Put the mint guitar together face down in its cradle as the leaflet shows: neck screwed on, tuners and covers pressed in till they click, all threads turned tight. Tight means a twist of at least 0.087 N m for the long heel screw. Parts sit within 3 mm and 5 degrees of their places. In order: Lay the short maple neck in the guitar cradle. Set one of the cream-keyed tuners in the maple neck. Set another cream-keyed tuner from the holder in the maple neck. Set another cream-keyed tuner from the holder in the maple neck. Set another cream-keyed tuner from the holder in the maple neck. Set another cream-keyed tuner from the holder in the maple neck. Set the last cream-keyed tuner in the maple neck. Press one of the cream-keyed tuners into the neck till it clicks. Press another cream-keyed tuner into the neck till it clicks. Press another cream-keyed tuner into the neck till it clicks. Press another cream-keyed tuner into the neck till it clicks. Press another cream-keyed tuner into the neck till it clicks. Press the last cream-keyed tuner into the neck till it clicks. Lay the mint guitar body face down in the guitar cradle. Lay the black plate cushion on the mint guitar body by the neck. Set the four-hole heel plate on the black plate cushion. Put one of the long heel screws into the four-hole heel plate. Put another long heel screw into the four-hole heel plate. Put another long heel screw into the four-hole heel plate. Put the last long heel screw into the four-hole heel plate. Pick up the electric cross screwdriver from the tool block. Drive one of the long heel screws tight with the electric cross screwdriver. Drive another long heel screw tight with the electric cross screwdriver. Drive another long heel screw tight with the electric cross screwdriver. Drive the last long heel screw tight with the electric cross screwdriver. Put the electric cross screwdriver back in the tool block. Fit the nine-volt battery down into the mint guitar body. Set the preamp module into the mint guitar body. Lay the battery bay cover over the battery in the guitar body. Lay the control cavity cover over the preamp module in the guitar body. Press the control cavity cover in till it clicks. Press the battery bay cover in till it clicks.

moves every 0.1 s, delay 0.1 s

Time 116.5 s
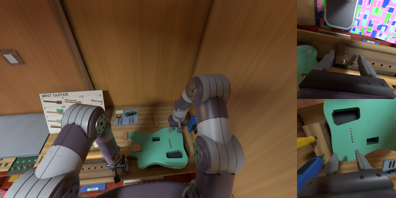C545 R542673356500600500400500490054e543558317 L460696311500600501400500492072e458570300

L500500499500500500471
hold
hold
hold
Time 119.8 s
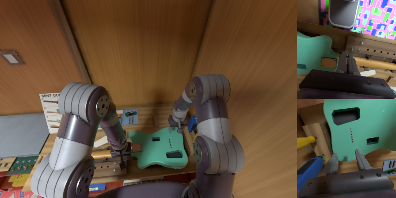C545 R542673356500600500400500490054e543558317 L469678320500600500400500492008e464553302

L532494540500499499500
L531497539
L528498535501500499500
L520501525
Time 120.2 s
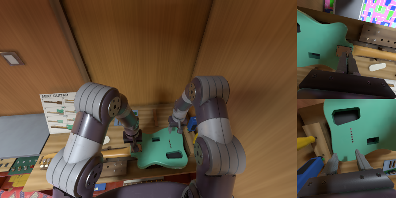C545 R542674356500600500400500490054e543559317 L482676337499600499400499491008e470557306

L511506514
L504506506
L501503501
hold
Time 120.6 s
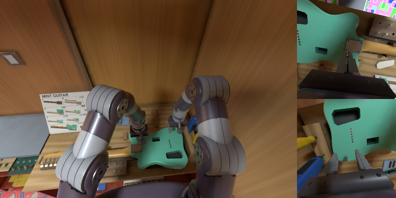C545 R542674356500600500400500490054e543558317 L488678344500600500400500492008e474562309

hold
L499499499
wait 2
L499500499
L499503499
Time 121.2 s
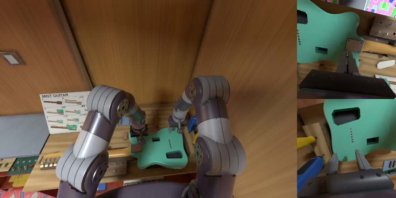C545 R542674356500600500400500490054e543558317 L488678345500600500400500492008e474562309

L498506500
L499507500
L499508499
L500508499
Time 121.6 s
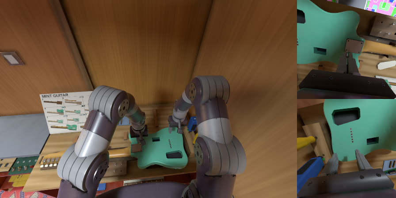C545 R542674356500600500400500490054e543558317 L488681345500600500400500492008e474563311

L500507499
L499504499
L499501499
hold
